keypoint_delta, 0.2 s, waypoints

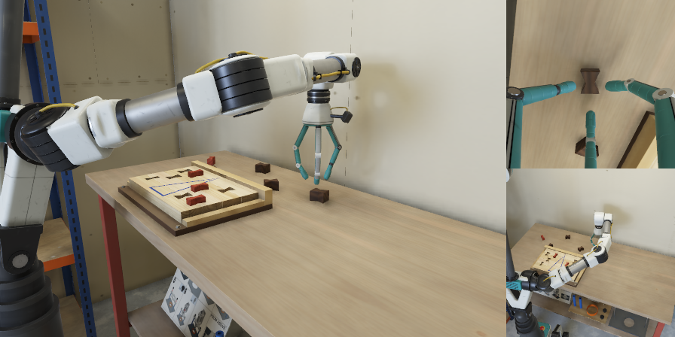R 167 298 1006, -1 100 -1, -92 -1 -39, 50, tips 0 -31 199, 27 16 199, -27 16 199. Base. Camera 1215, -1 26 97, 100 2 0

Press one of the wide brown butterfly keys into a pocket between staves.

R500507500498499499506500504t500500500i500500500m500500500 B500500500
